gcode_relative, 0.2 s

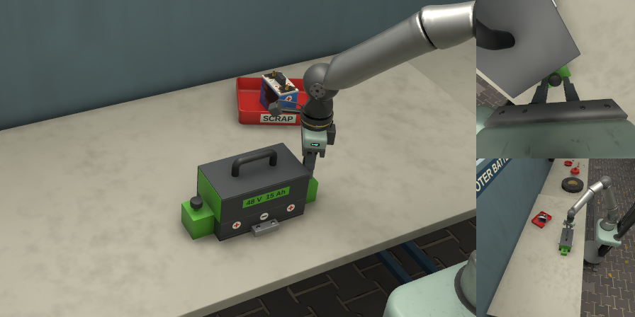R 470 175 922, 0 0 -100, 87 -49 0, 30. Camera -519 916 1918, 68 -39 -63, -45 -89 6

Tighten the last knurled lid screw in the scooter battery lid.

G91 G1 X2.1 Y-0.8 Z0.2 A0.0 B0.0 C25.5 S39.3
